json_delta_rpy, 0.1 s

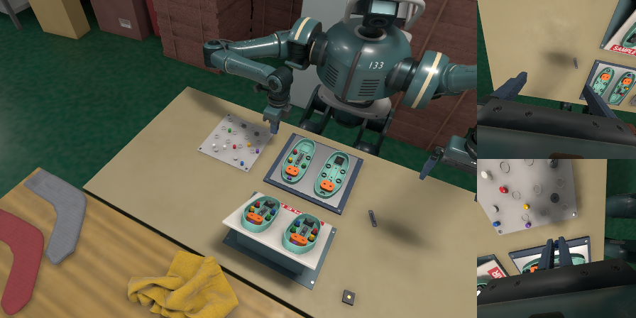R 348 -162 87, -1 0 -100, -100 -3 1, 10. L 471 342 271, -1 -1 -100, 0 -100 1, 110. Base. Camera 1094 148 897, -54 -33 -77, -52 86 -1

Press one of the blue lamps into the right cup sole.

{"right": {"position": {"x": 0.9, "y": 26.1, "z": -1.2}, "grip": 0.00}}
